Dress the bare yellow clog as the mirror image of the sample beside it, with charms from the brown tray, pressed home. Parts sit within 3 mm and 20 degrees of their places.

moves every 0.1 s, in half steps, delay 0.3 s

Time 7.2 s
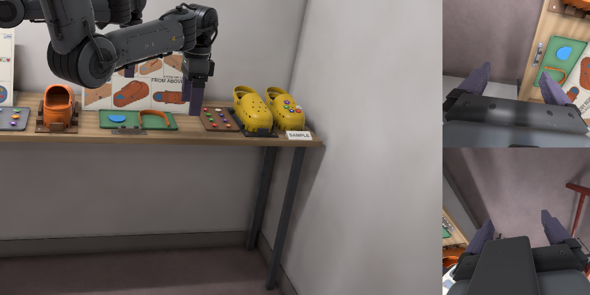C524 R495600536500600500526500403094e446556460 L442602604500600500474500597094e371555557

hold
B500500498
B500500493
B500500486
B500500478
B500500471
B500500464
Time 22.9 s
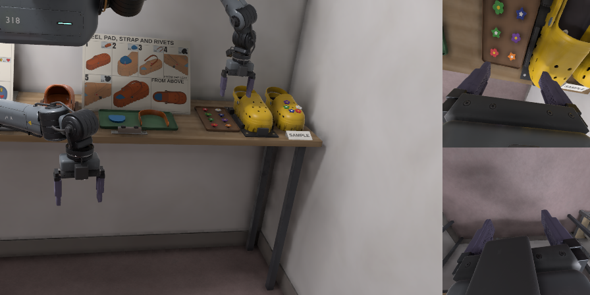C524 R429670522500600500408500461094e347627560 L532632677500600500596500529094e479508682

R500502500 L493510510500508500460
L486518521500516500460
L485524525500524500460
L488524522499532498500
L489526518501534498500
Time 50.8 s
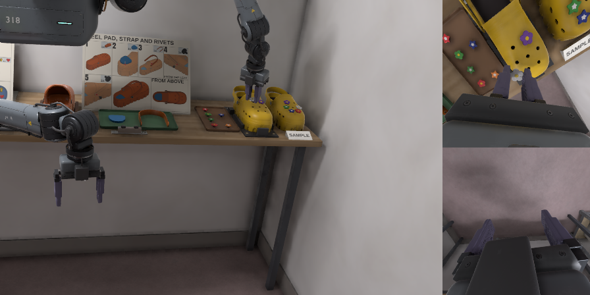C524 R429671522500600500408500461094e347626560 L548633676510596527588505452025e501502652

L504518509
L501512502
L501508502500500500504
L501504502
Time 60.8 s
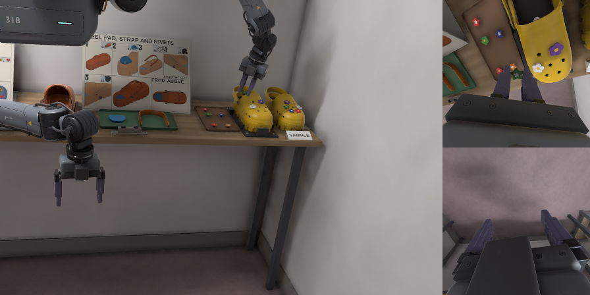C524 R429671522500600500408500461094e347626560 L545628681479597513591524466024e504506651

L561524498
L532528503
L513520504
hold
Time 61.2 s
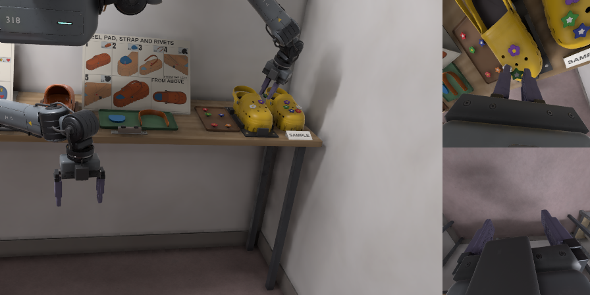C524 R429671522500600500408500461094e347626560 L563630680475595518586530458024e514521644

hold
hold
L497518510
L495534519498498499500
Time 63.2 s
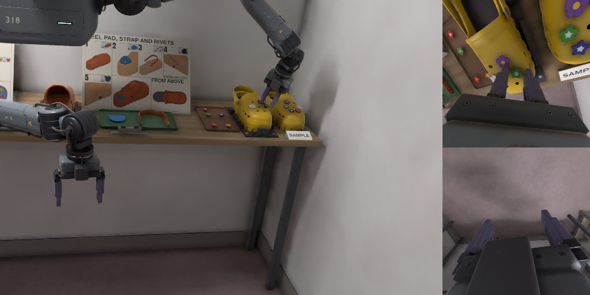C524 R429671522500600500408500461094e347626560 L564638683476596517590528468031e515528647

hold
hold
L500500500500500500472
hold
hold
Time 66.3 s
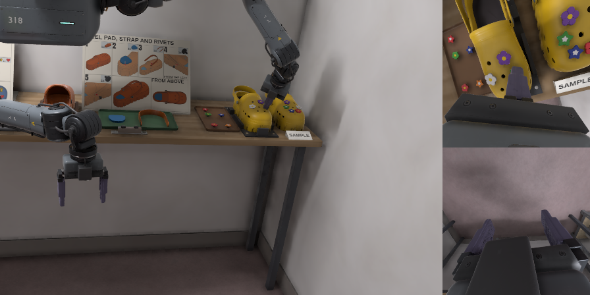C524 R431671523501600500408501461094e347626560 L563640682486588545595526480000e516526641

L461554491478496511500
L466548495480496511500
L473536499481494509500
L482524503481496507500
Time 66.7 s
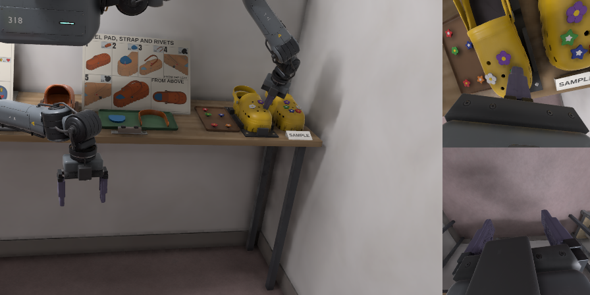C524 R431671523501600500408501461094e347626560 L563640682483593533595525480000e515526644

L490512507485496508500
L493506509490498506500
hold
hold
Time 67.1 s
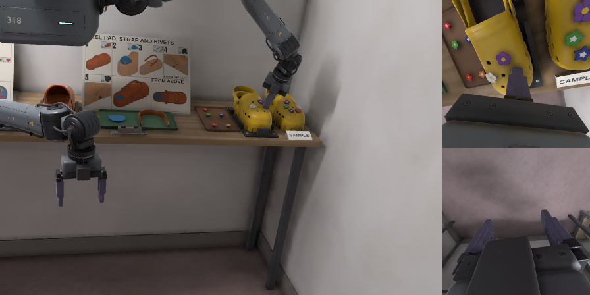C524 R430671522500600500408500461094e347627560 L563640683478595521594526479000e515528646

hold
L500494500
L503478497500500500531
L491460502498502499500
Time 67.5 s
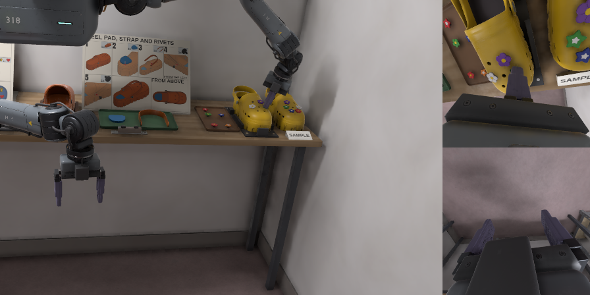C524 R430670522500600500408500461094e347627560 L563640683477596517594527479000e515528647

L470454510497508497500
L445466526491516493500
L426484535488522490500
L417500537486524490500
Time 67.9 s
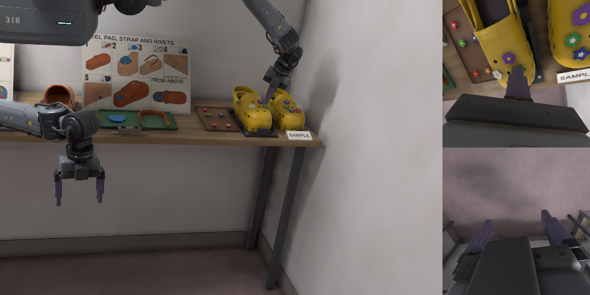C524 R429671522500600500408500461094e347627560 L561634683477596517594526478002e514524647

L419508538486526490500
L423520537486526490500
L426532534487526488500
L431548531487526488500
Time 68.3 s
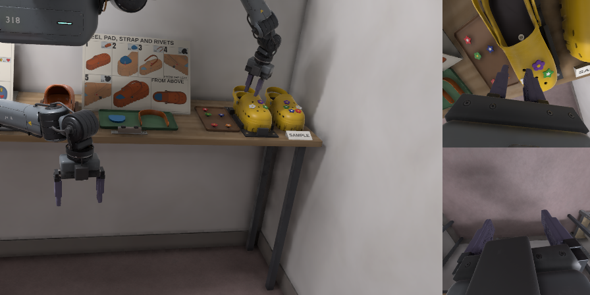C524 R429671522500600500408500461094e347626560 L543631692489599511589515457031e502506655

L440558529486524490500
L452572522490516493500
L467578516495508496500
L481566507
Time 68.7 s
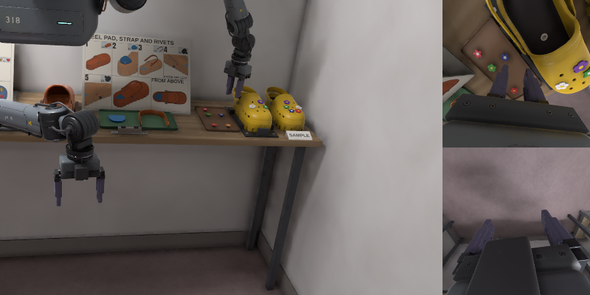C524 R429671522500600500408500461094e347626560 L527641699498600502580502440031e498508663

L493546502
L499524502
hold
hold
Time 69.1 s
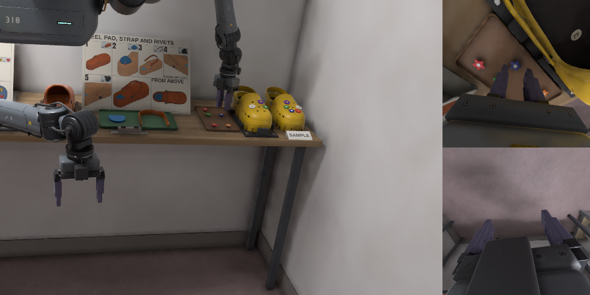C524 R429671522500600500408500461094e347626560 L522656701500600499578500437031e501520667

hold
L500512500
L500522500502502501500
L498522499
L500516500
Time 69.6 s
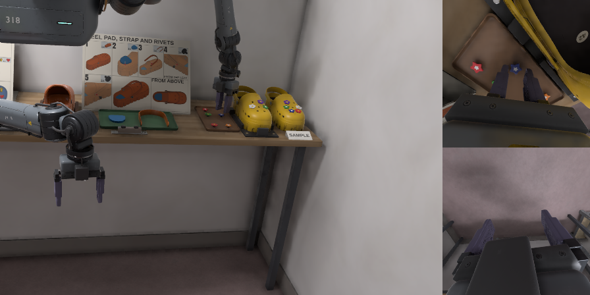C524 R429671522500600500408500461094e347626560 L523657701500600500578500437031e502521667

L500510500
L499504502
hold
hold
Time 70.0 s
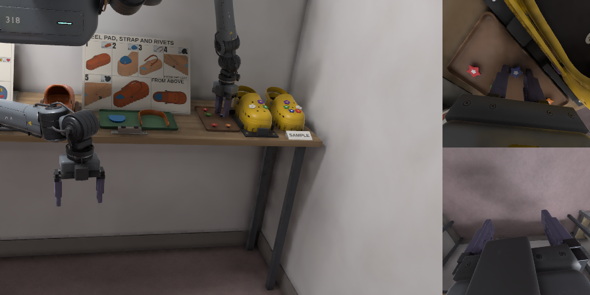C524 R429671522500600500408500461094e347626560 L523661701500600500577500436031e503525667

L500500500500500500497
L500500500500500500496
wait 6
L500500500500500500497
hold
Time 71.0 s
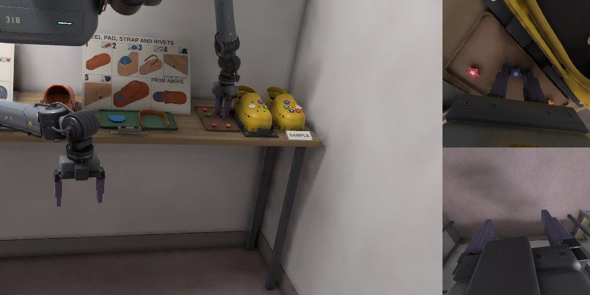C524 R429671522500600500408500461094e347626560 L522661701500600500577500436027e503525667

hold
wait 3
L502476499500500500497
L505448495500500500496
L515422490503506503509
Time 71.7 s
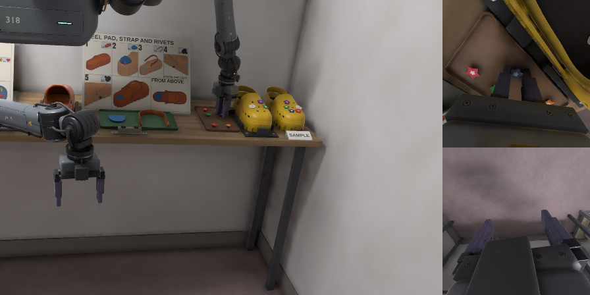C524 R429671522500600500408500461094e347626560 L522661701500600500577500436024e503525667

L526410480506512508500
L542412468509514511500
L555422459511516511500
L563438451511518511500
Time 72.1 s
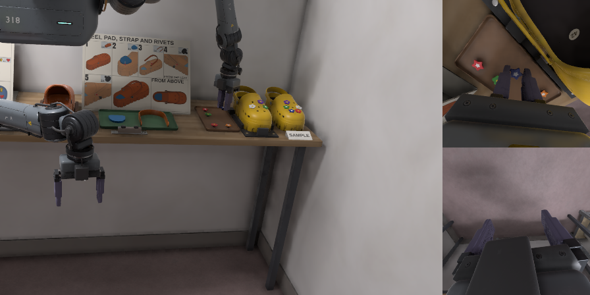C524 R429671522500600500408500461094e347626560 L525648699498600502575503434024e500511663

L571452445509516511500
L576464442509516511500
L581478441511516511500
L583496440510514509500
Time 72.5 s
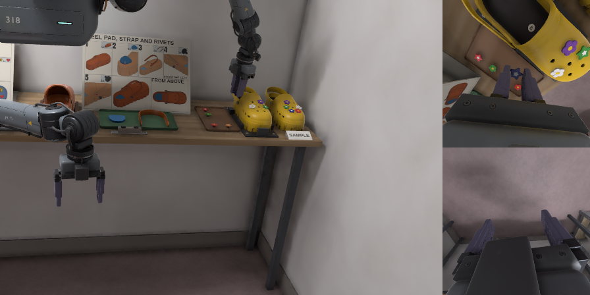C524 R429671522500600500408500461094e347626560 L537632690491599511565514426024e502503651

L578512443507510506500
L554526461
L530532481
L512522495
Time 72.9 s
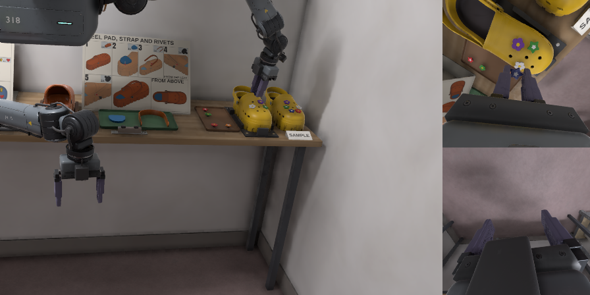C524 R429671522500600500408500461094e347626560 L556629677485597520555524420024e510510641

L502508499
hold
hold
L504520509500502500500
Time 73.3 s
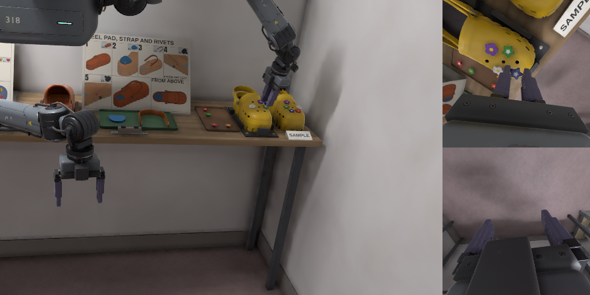C524 R429671522500600500408500461094e347626560 L561634673485597521554526420024e512515641

L506538516499504502500
L501534513
L500520506
L499512502
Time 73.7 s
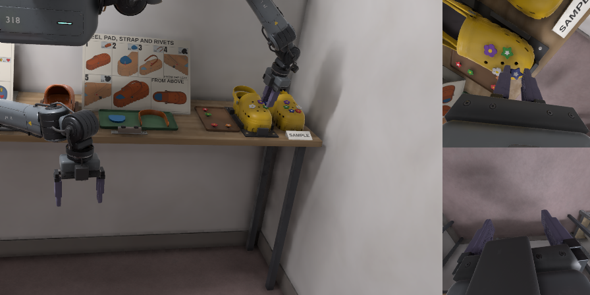C524 R429671522500600500408500461094e347626560 L562637674485597520553526419024e514519642

L500508500500500500510
L500504500500500500504
hold
hold
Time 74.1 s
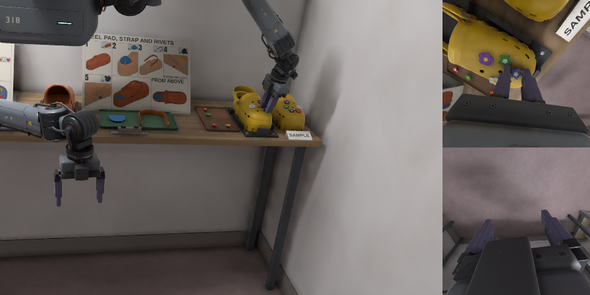C524 R429671522500600500408500461094e347626560 L562641675484597520553526419024e514521642

L500500500500500500497
hold
L500498500500502500500
L501490498498514501497
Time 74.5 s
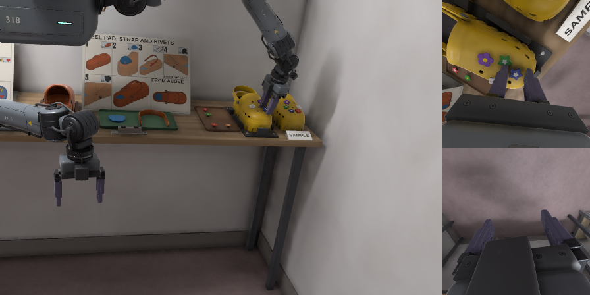C524 R429671522500600500408500461094e347626560 L562641676484597521553526419028e514522642

L503482497496524505500
L503486497497516503500
hold
hold
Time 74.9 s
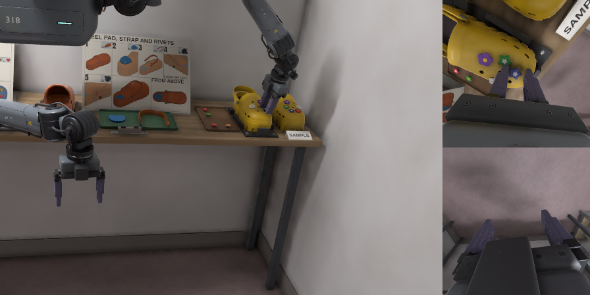C524 R429671522500600500408500461094e347626560 L562640675485597521547525415031e514520641

hold
hold
hold
L500500500500502500472
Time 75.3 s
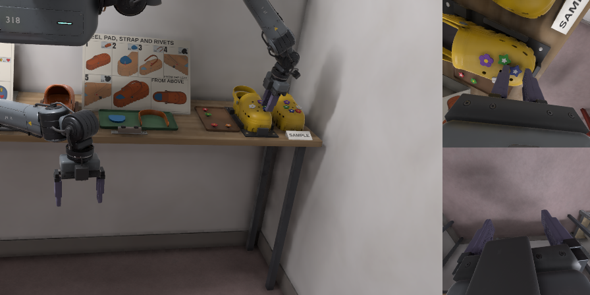C524 R429671522500600500408500461094e347626560 L562639675485597520543525413028e514520641

hold
hold
hold
L499500502501508498500
L501502502502522494500
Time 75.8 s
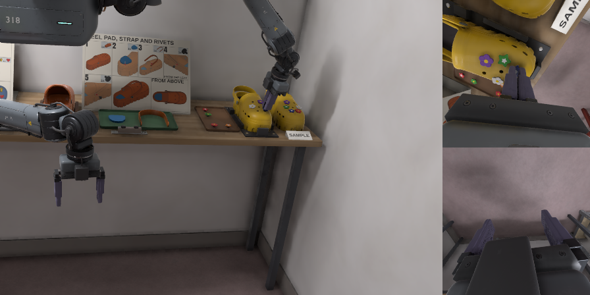C524 R429671522500600500408500461094e347626560 L562639675485597520542525413000e514519641

L501506502504526485500
L497510503505516474500
L493510502506510471500e489470495
L489512501508508471500
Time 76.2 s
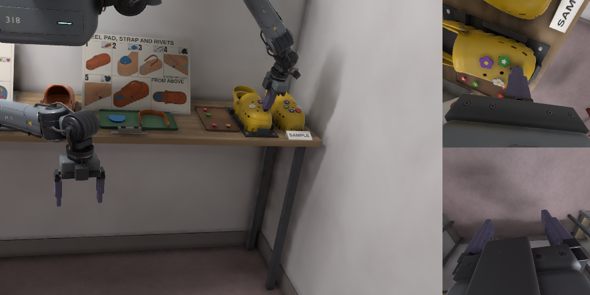C524 R429671522500600500408500461094e347626560 L563639675491597523533525409000e513517640

L481520501506504479500
L473532501
L466538503499500502500
L460544503
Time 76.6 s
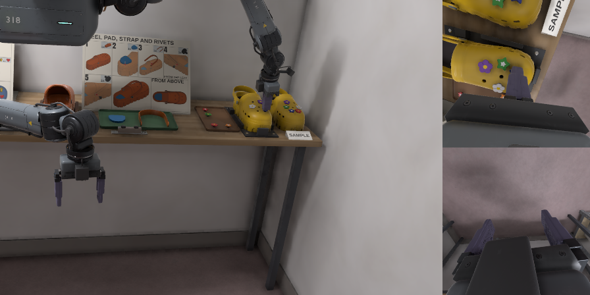C524 R430671522500600500408500461094e347626560 L562640675515595528531523408000e511511639

L455546504
L453548504
L453552504496496513500
L451552503496496515500
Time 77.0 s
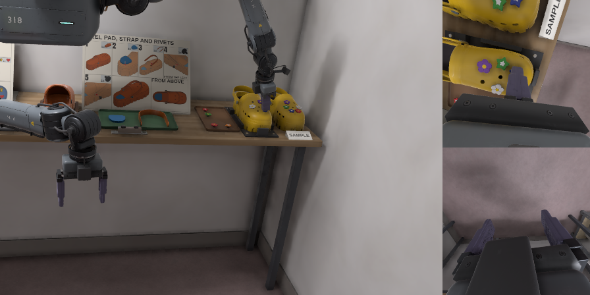C524 R431671522501600500408501461094e347626560 L562640675521593529531522407000e511510639

L451554505495496519500
L451554505494494521500
L449556505496494524500
L449556505495494526500
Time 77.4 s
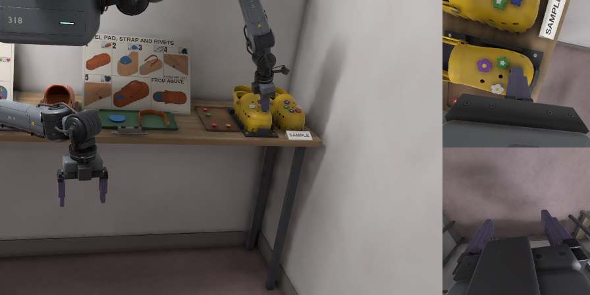C524 R431671522501600500408501461094e347626560 L562641675520594529531522407000e511510639

L451556505493494525500
L451554505495494526500
L451554505495494526500
L453554506495494526500
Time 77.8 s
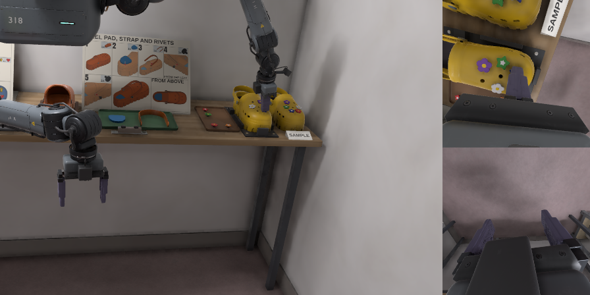C524 R432671522501600500408501461094e347626560 L562641675512596527531522408000e512512640

L459546505496494524500
L472536505494494523500
L484524506494494521500
L493512504497496518500
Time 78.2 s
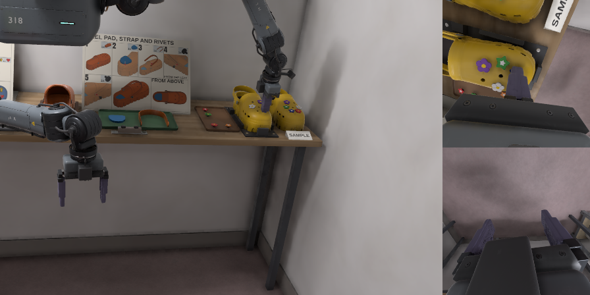C524 R432670522501600500408501461094e347626560 L561641675501597525531523408000e513515640

L496508505499496512500
L496506505
hold
hold
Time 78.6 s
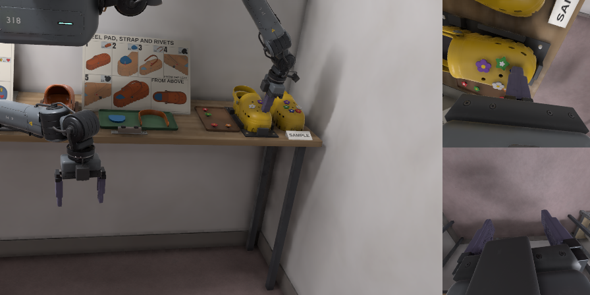C524 R430671522500600500408500461094e347627560 L562642675487597521531524408000e514520640

L500494500
L499478496502500501531
L490464491500494500500
L476458489499488498500
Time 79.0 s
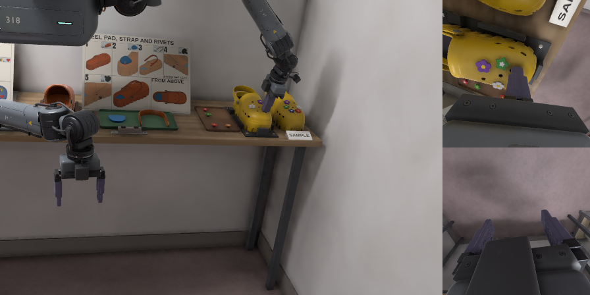C524 R429671522500600500408500461094e347627560 L562641675485597520531524408000e515521640

L467468493499478496500
L464482496499468496500
L462490496497464495500
L462492496498464493500
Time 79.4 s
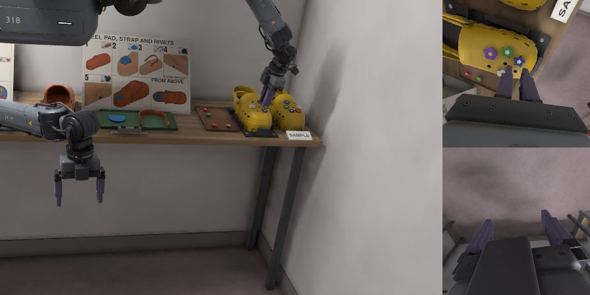C524 R429671522500600500408500461094e347626560 L557633673485597519540523411031e511511640

L461496498500466494500
L459498497499466496500
L461500498497464495500
L463502498498464493500
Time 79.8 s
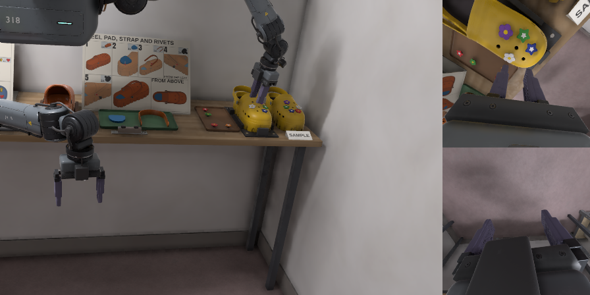C524 R429671522500600500408500461094e347626560 L549631672486598514564520425031e506505645

L461502498500466494500
L461504498500466494500
L463508498498464493500
L463510500498464493500
